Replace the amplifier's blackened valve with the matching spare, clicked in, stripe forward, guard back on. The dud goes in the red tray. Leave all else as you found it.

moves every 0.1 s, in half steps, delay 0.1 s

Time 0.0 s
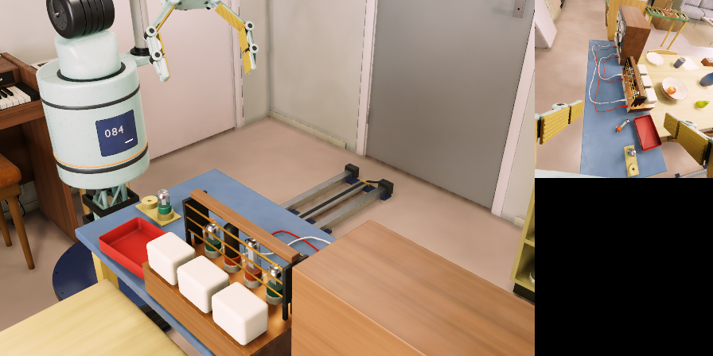C531 R468607532520580443411490455176e399446629

hold
B500503498
B500510493
B500520486
B499531478
B499540472
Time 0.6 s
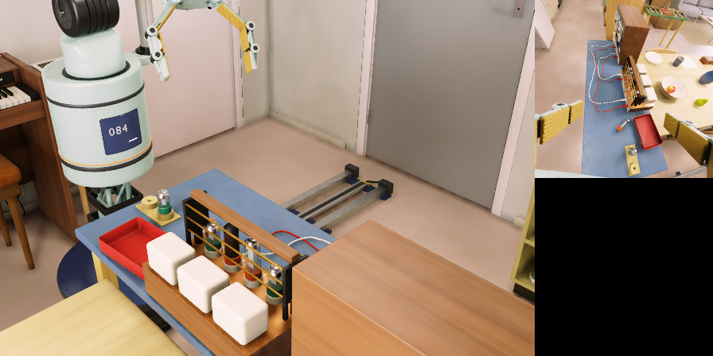C531 R469607533518580443410491458176e401446631

B498548466
B496554462
B495559458
B492562456
B489563454
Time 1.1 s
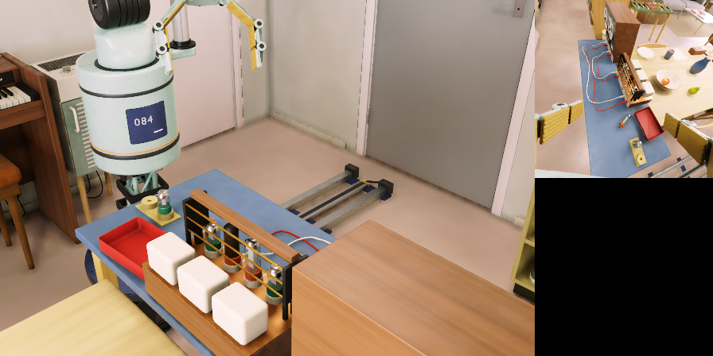C531 R471607539511580441405491471176e416446645

B488563454
B486561456
B484557458
B484551462
B485544466
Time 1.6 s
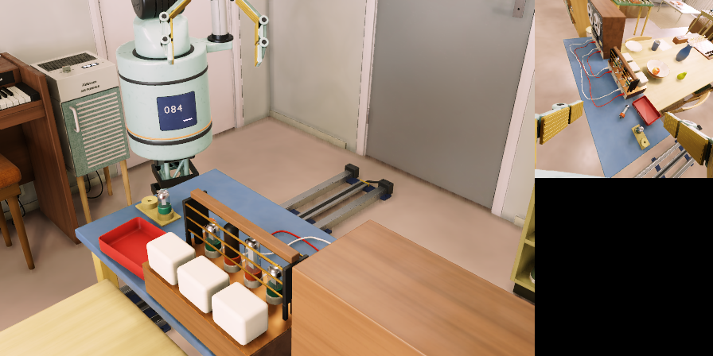C531 R470607551500580440401491487176e435446664

B487537472
B489529478
B491519485
B495510492
hold
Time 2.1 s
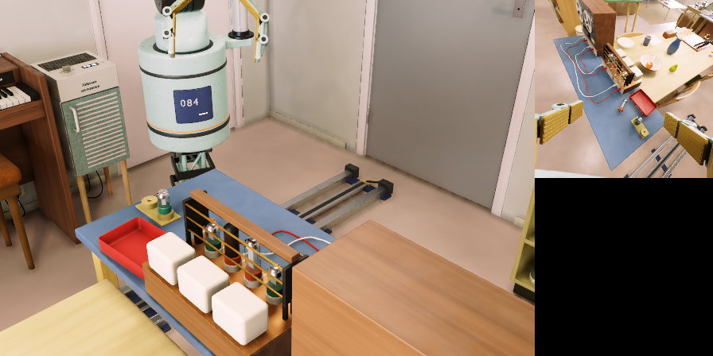C531 R469607558495580440401490496176e445446675

hold
hold
hold
hold
hold
R503500484499502498460
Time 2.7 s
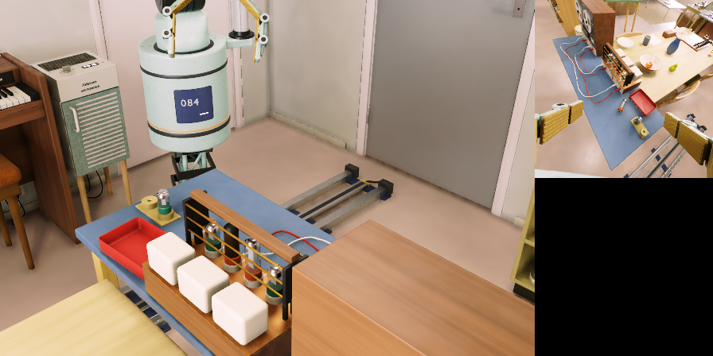C531 R469607558495580440401490496176e446446675

R504500464499508496460
R508500435500524487460
R513498412502540476460
R513498408502550470460
R512500417503552467460
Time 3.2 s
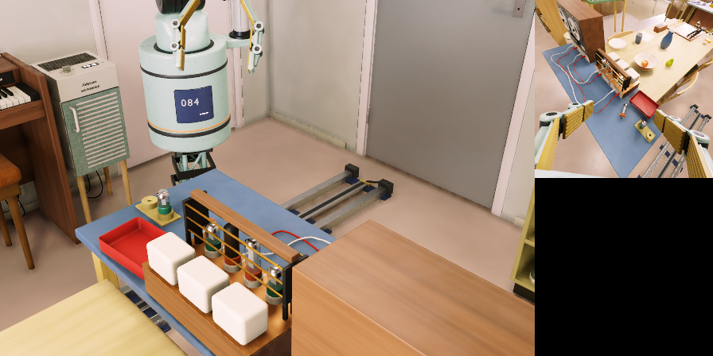C531 R471607545492581442401500514135e449449666

R512498423502550465460
R510498422501550463460
R510498424501548463460
R509502424501548463467
R509504424501548461500
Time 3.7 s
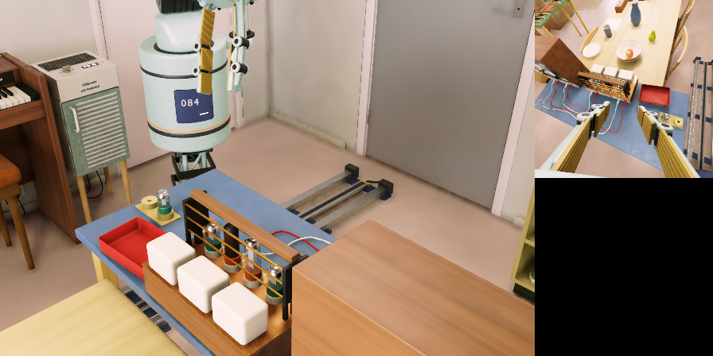C531 R474607523493587450424528559062e452456649

R508506423503546461500
R509506426504544458500
R510508424503544456500
R509510426503544456500
R509514426503544456500
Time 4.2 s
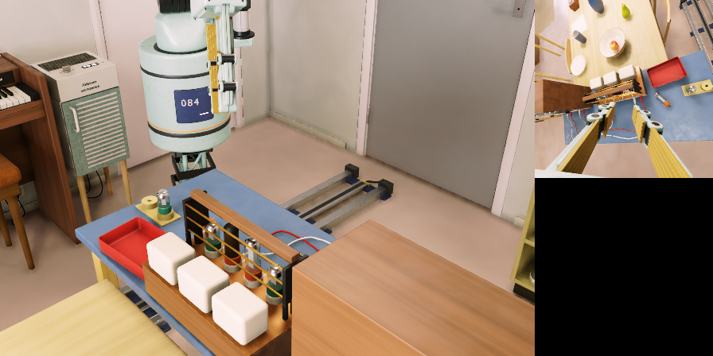C531 R477609503505590457472543586044e450464632

R509516426502542454500
R511520426504542452500
R509522426506542451500
R512528428506540451500
R511532430505540449500
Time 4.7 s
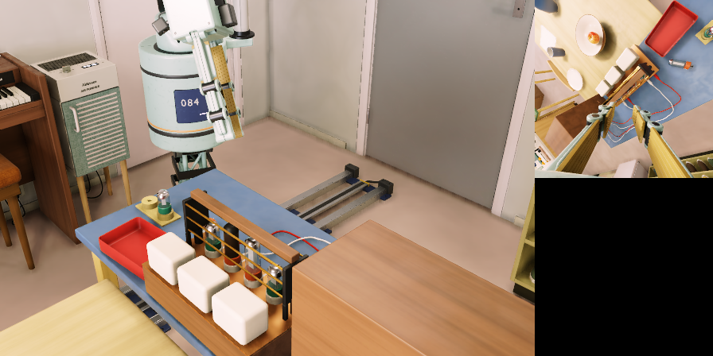C531 R480614482524587457528536589044e445475616

R509540433506542451500
R509554437508542452500
R510564445507538455500
R503562463505526468500
R500550483503514484500
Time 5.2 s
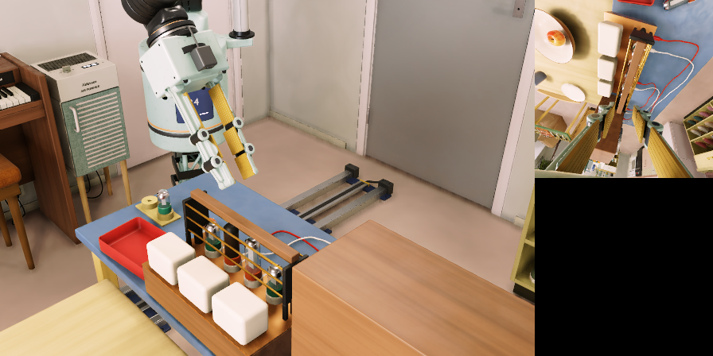C531 R483627464542577452570507571044e440489598

R501530497
R501516502499502498500
R499506503
hold
hold
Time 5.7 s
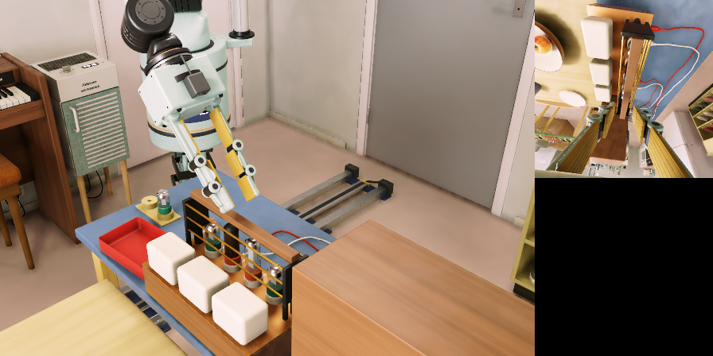C531 R483634462545574450575500567044e439494593

R501500502
R501502502
R502512499
R504524499
R506540498
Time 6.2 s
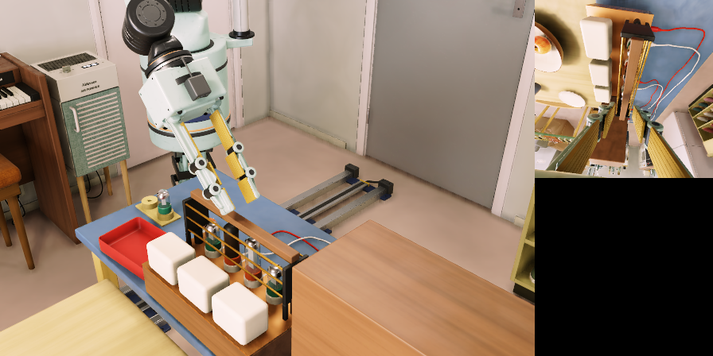C531 R483636462545574450574500567044e439495593

R504546501
R502536499
R500522500
R498510501
hold
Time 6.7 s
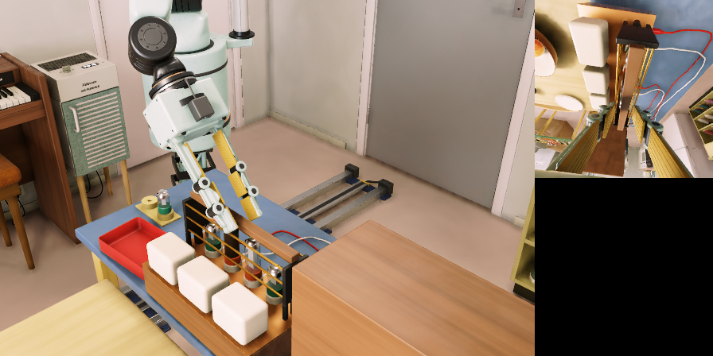C531 R484645462545574450574500567044e440500588

hold
R500498500501500502460
R502500499501500502460
R502500499500500500460
R500500500500500500460
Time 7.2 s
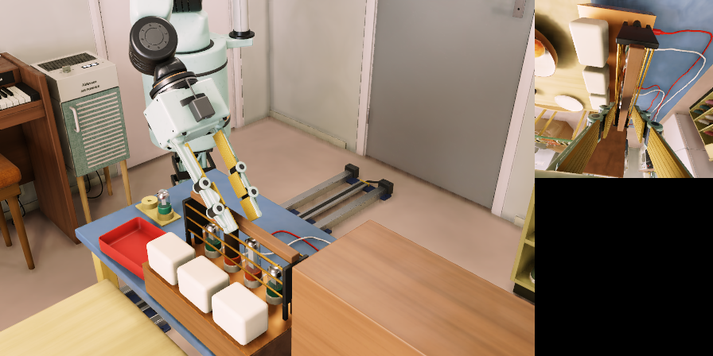C531 R484645462544575450574500567037e440500588

R498500501500500500469
hold
hold
hold
hold
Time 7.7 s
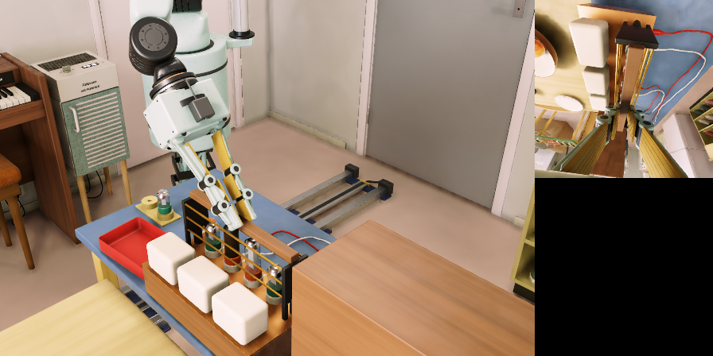C531 R484645462544575450574500567019e440500588

hold
R500484500
R500466500
R500444500
R503428501
R511418500
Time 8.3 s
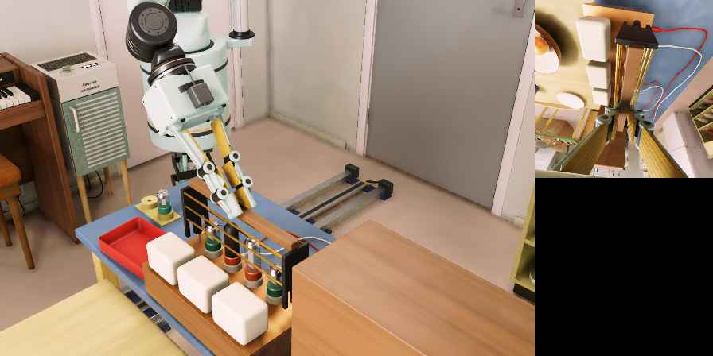C531 R484637462544575450574500567019e440497591

R526418501
R553440500
R578464499
R597500498
R604530500
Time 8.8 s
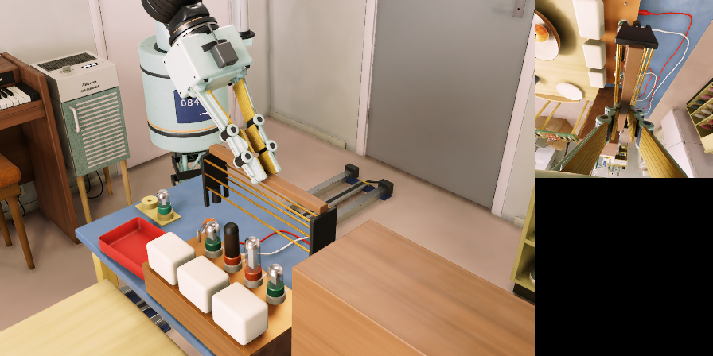C531 R498621462544575451574500567019e445489599

R598558500
R586578503
R568594501
R551604500
R534610500
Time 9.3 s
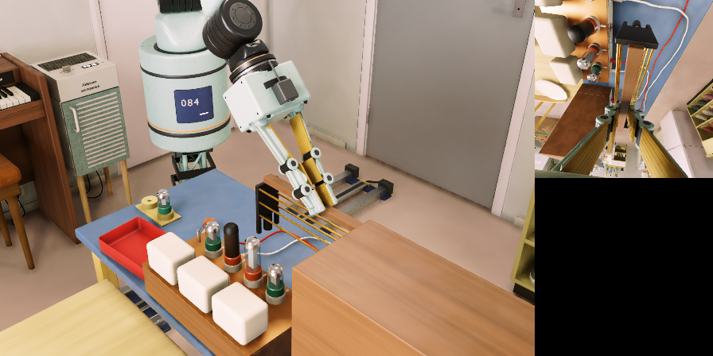C531 R521641462544575450574500567019e460499592

R522608501
R511586500
R503560501
R497534503
R496522501
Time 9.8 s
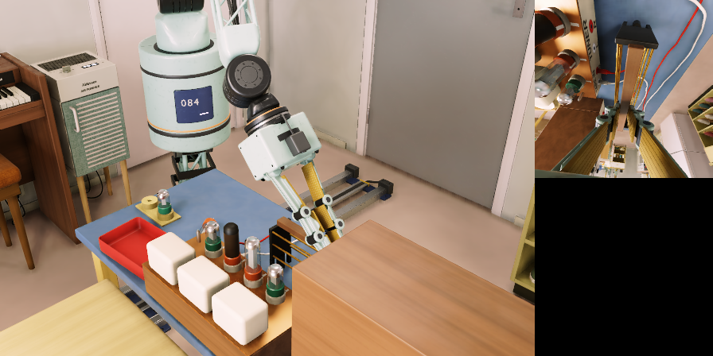C531 R526664462545574450574500567019e466514583

hold
R498502501
hold
hold
R500502500500500500525
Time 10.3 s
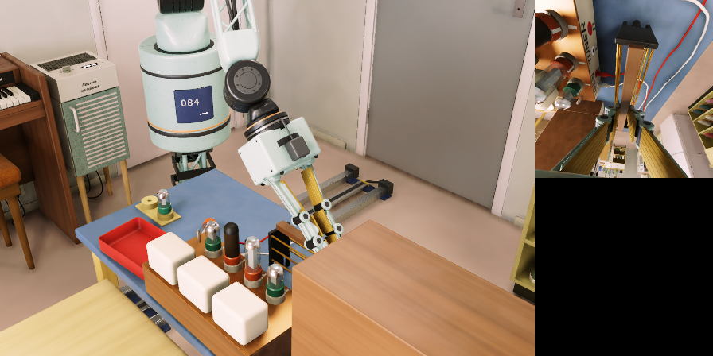C531 R526666462544574450574500567019e467516582

hold
R500500500
hold
hold
hold
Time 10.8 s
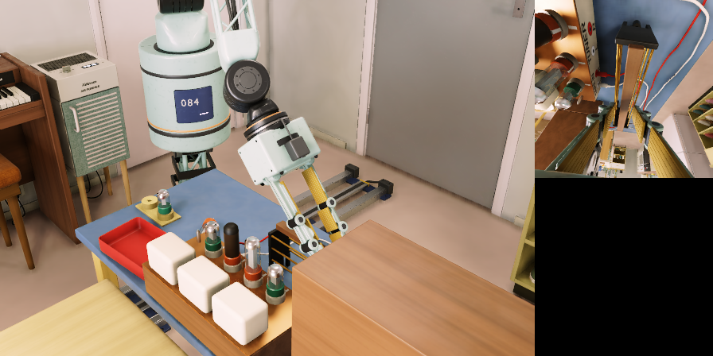C531 R525666462544575450574500567044e467516582

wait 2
R500496500
R500482500
R496468501
R474456505
R448448508
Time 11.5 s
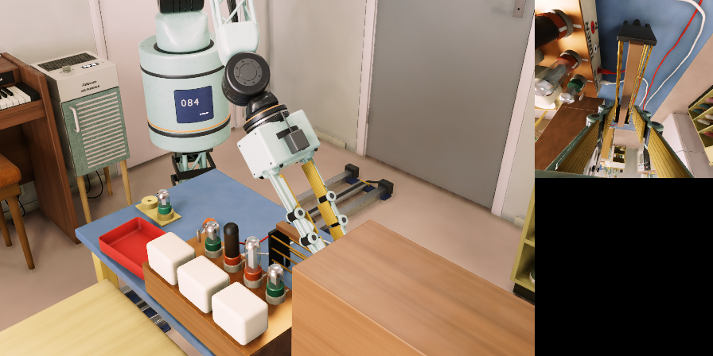C531 R525661463544574450574501567044e466513583

R417442513
R397446516501500497500
R387452516
R385458517
R385472517500498500500
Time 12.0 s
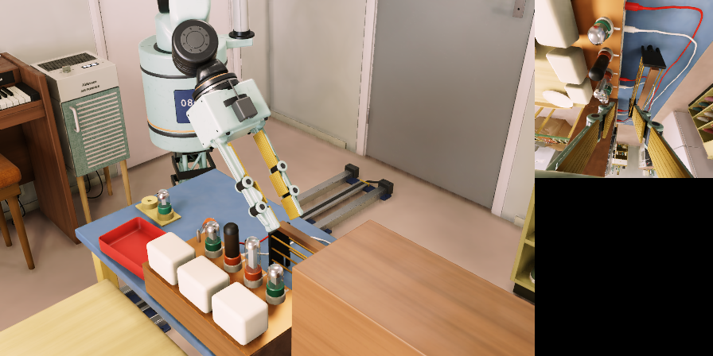C531 R499646466545574449575500566044e451500590

R389486517
R417508511
R450522508
R478524504
R492514501
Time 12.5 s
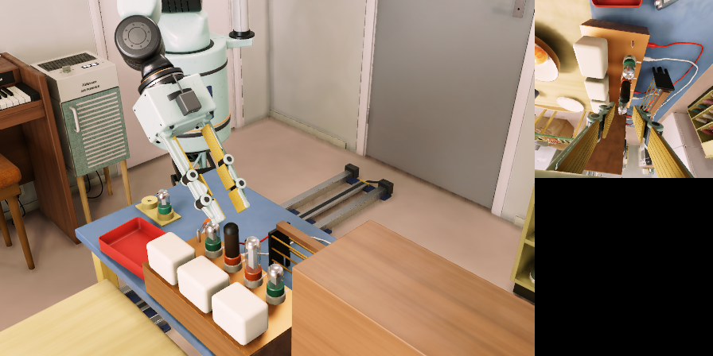C531 R478646469546573449574500567044e436496591

R500506500
hold
hold
hold
R500516500
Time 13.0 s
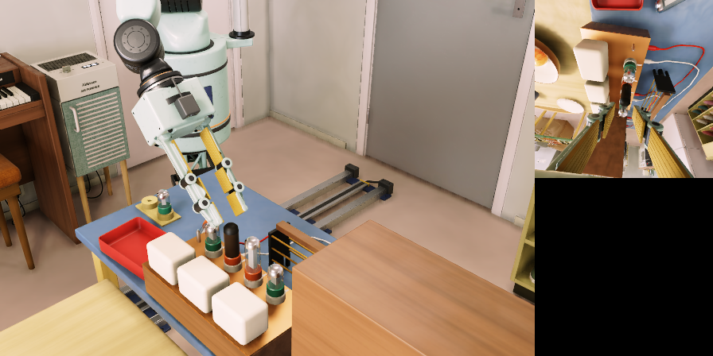C531 R477647469545573450574500567044e435497591

R500534500
R500556500
R500564500
R499552498
R500532500
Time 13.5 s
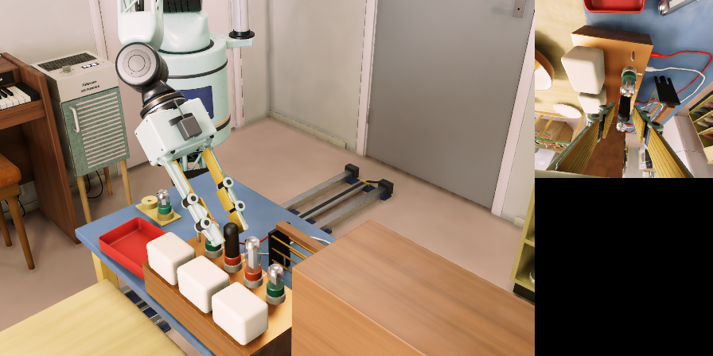C531 R477659469545574450574500567044e436503586

R499510503
hold
R500500500
R500502500500500500460
R500502500500500500460
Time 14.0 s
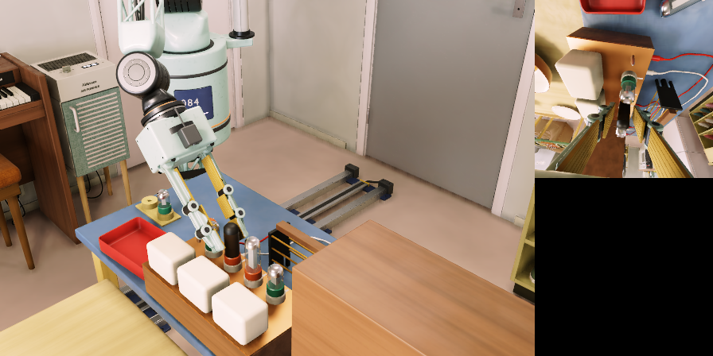C531 R477662469545573449574500567044e436506584

R500500500500500500460
R500500500500500500466
hold
hold
hold
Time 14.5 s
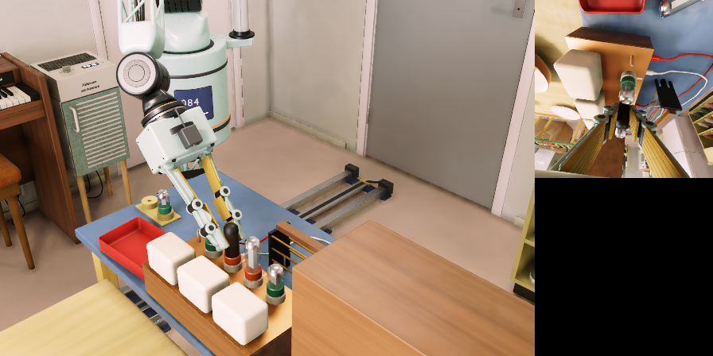C531 R477662470546573450574500567026e436506583

hold
R499492498
R499484498
R498478501
R500480500
R500480500
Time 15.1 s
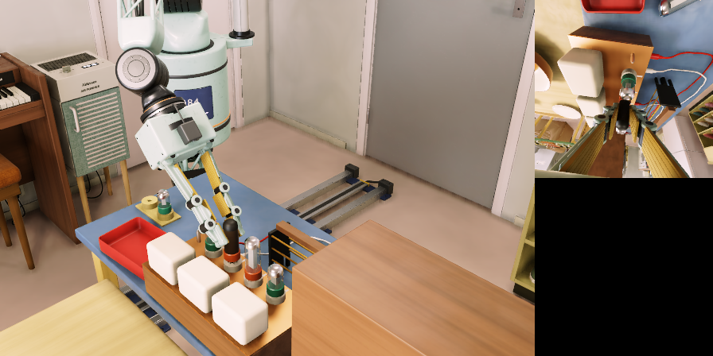C531 R477659469546573449574500567026e436504585

R500476500499502498500
R498462501501506496500
R493446505505512490500
R480430514516530473500
R465424526525548459500
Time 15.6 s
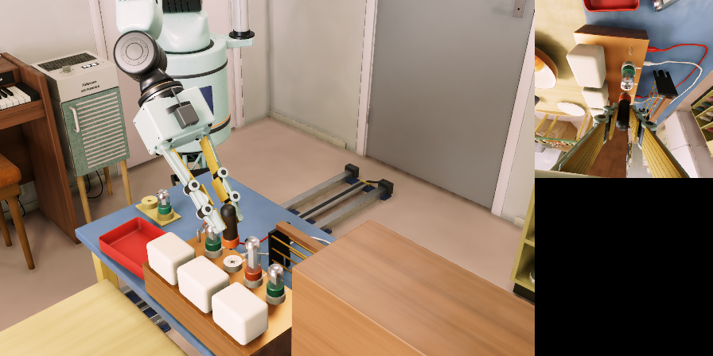C531 R477650470546572448578496563026e435498590

R449442536533554452500
R439470544539556450500
R434498546541556449500
R432512548543556448500
R434526546543556450500
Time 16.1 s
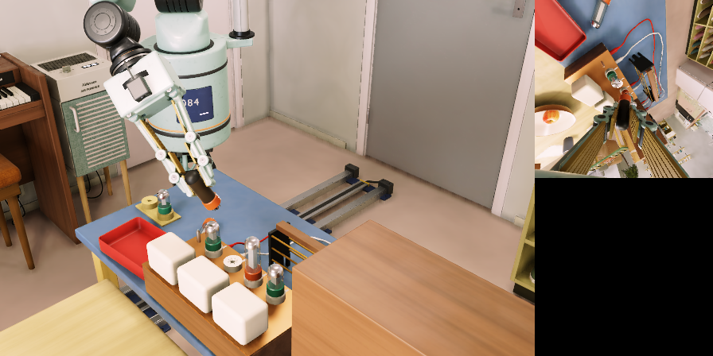C531 R463638480548568445585447509026e425487600

R437536544546556451500
R439540544547554453500
R440544541547554453500
R444548540546556451500
R448552538546556451500
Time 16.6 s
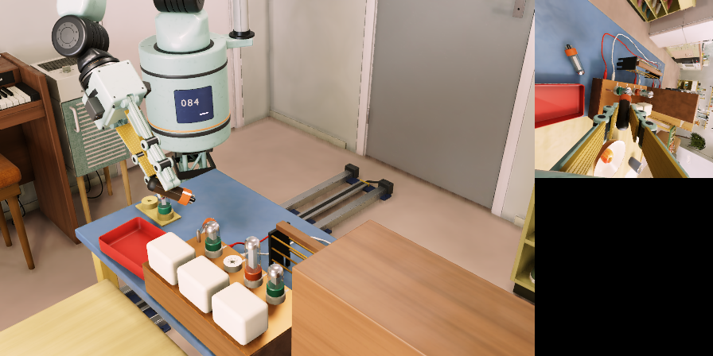C531 R445646492551567446540426445026e412489599

R449554536547556453500
R451556535547556453500
R455558534547556453500
R456564531547554453500
R461568527545552454500
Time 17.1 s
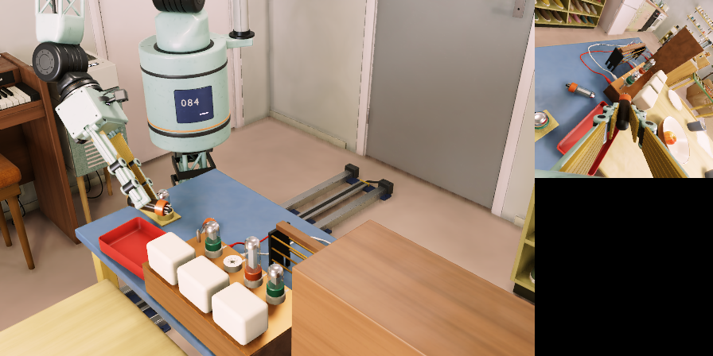C531 R432661502553566447470457415026e399498594

R466570523541546460500
R476562517528532473500
R486548509517516487500
R493530505509508497500
R499516503
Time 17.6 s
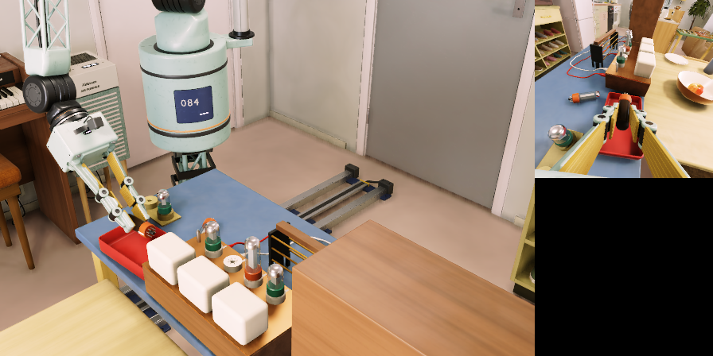C531 R424678507556565448433498425026e388511586

R500504500
R500500500
hold
hold
R500512500499498498500
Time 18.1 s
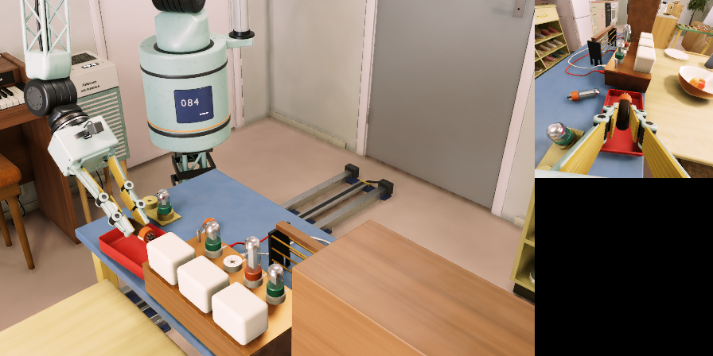C531 R423680507555566449432499426026e388512586

R500528500
R499542498
R498548501499500498500
R498540501
R500524500
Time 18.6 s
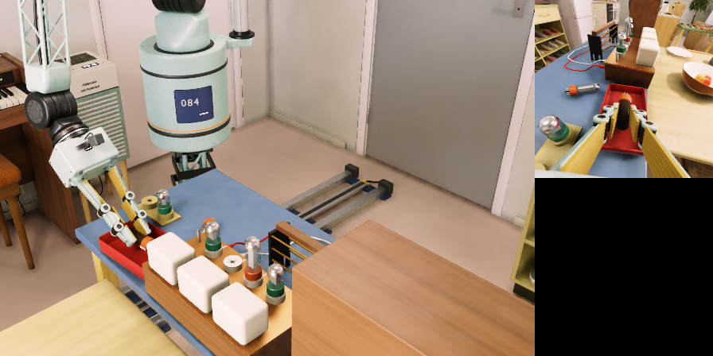C531 R423688507557565450433500426026e386520581

R500508500
R500504500501500502510
hold
hold
hold
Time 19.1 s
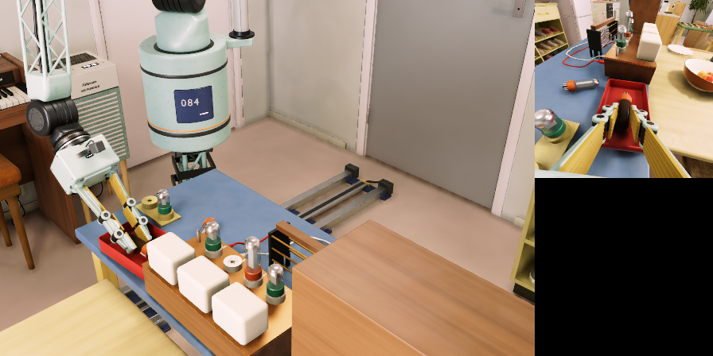C531 R423692507556565449433500426035e386522580

hold
hold
hold
hold
R500484500
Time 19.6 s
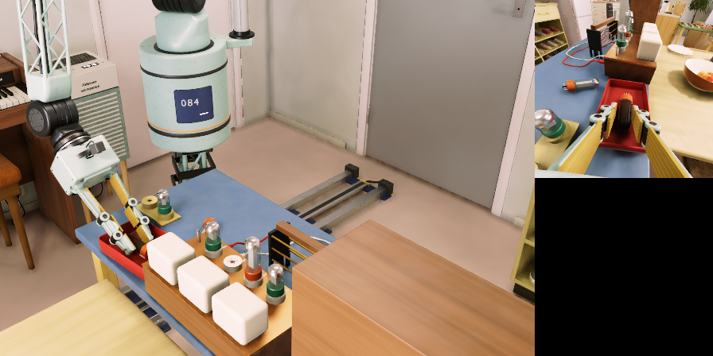C531 R423692507556565449433500426036e386523580

R500466500
R503444501498494501500
R507430502494486500500
R522424501485464501500
R535426502477442502500
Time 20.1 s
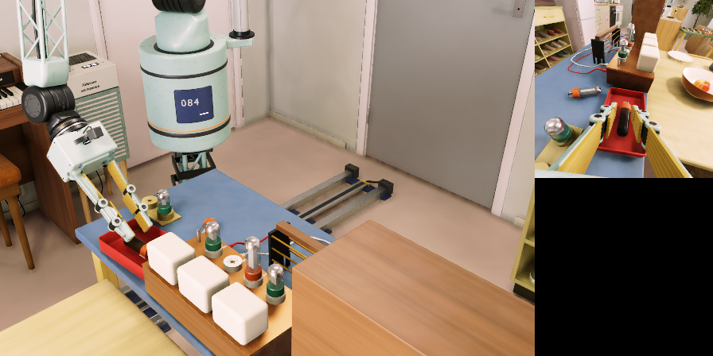C531 R424681508558564450437498423036e387514585

R549436506476428504500
R557446511479420506500
R567460509480416509500
R570474511483416513500
R574488511487416516500
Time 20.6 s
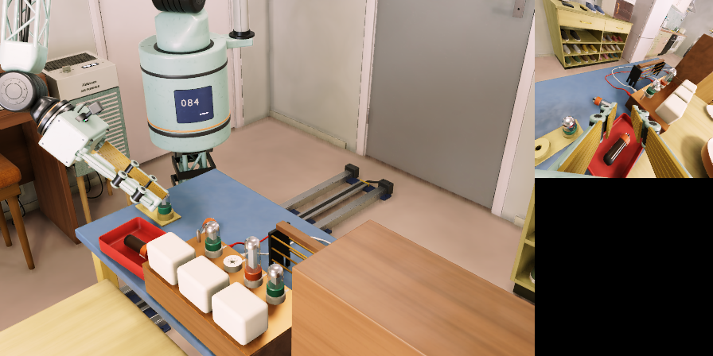C531 R437664509576562483497477403037e391512585

R574504509490416521500
R569524509494416525500
R561540510498418529500
R547556506501422532500
R534566505504428535500
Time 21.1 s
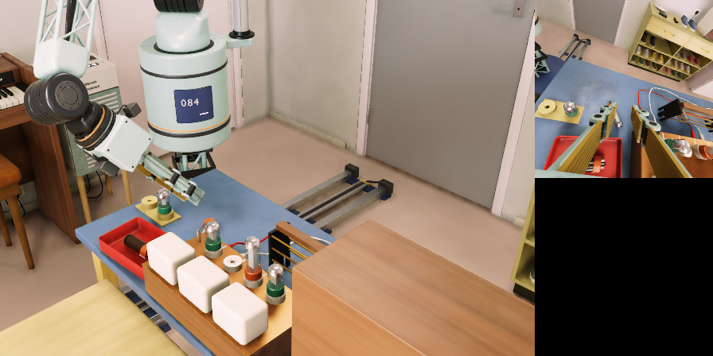C531 R455666512554577532571478433037e417523573

R523564504505444530500
R514556503504464522500
R503538503502480512500
R502524499
R500510500
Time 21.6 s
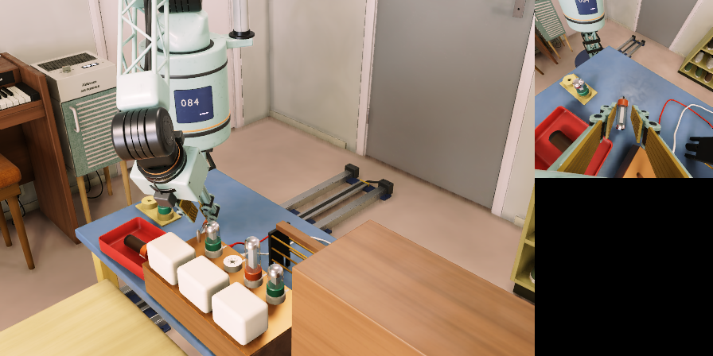C531 R460681513517584552596499471037e440540564

hold
hold
hold
R500510500
R498524501501498502500
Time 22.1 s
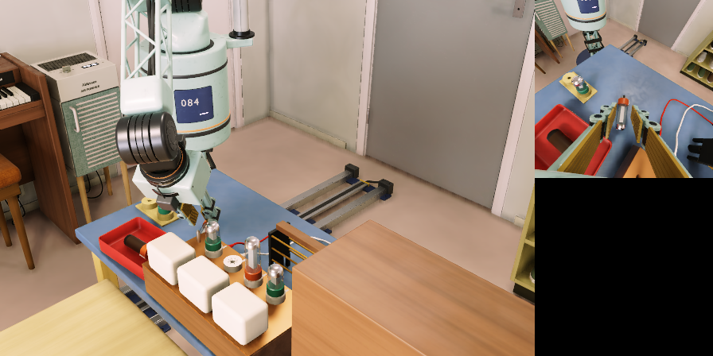C531 R461682513516584552596499471037e440541564

R498540501
R501546502
R500538500
R500522500
R500510500
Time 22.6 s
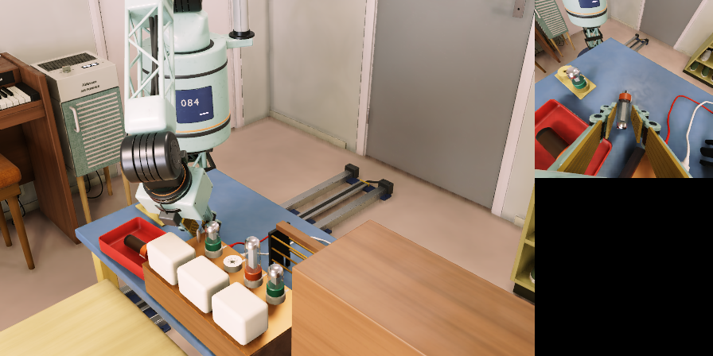C531 R460691513515583553596500472036e441548561

hold
hold
R500500500498500501464
hold
hold
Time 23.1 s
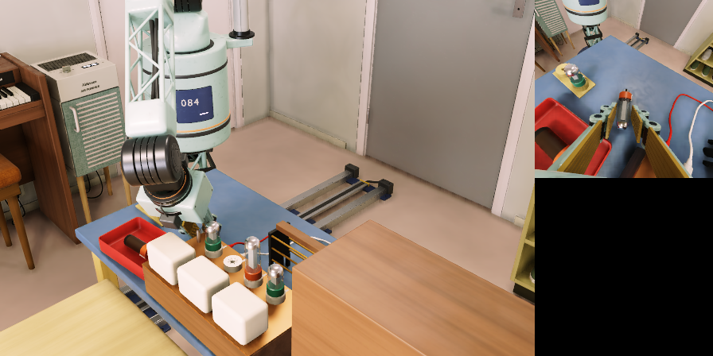C531 R460692513515584552596500472036e441548561

hold
hold
hold
hold
hold
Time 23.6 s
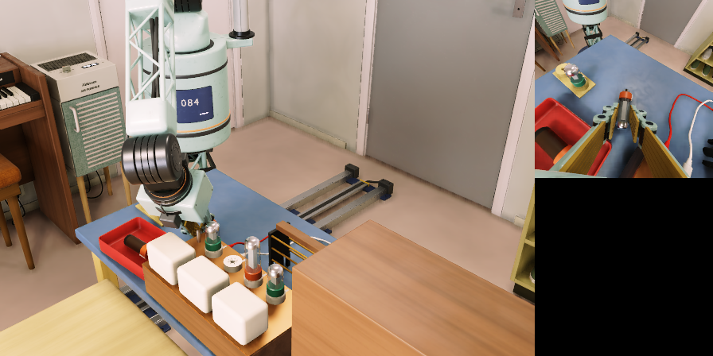C531 R460692513515584552596500472026e441548561

R500484500
R501466497498498494500
R502438495490496474500
R505420490480494452500
R505420483471496438500
